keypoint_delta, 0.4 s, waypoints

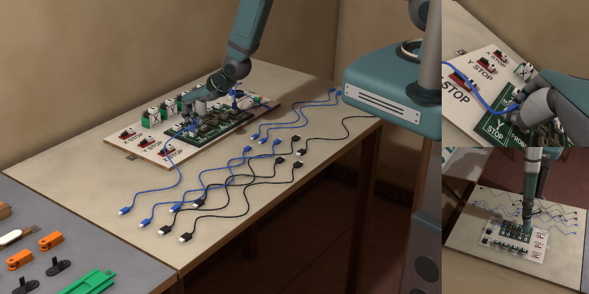R -81 822 1581, -8 99 -6, -80 -3 60, 0, tips 16 37 124, 16 57 125, 7 45 63. Base. Camera 867, 0 49 87, 100 1 0

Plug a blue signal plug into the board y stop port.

R504494506493497483488498492t500496500i500503500m500500500
